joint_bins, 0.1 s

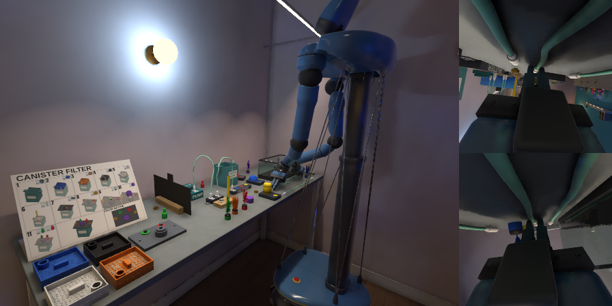R joints -9 -12 76 -52 -80 -64, 309 -355 820, 1 -78 -62, 100 1 0, 10. L joints -50 9 53 -31 -104 -35, 309 112 820, 0 78 -63, -100 0 0, 10. Torso joints 830. Base. Camera -373 1388 1294, 63 -76 -17, -76 -64 3

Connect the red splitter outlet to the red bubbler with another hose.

122 121 143 133 125 124 0 133 120 147 130 127 121 0 128 128 128 128
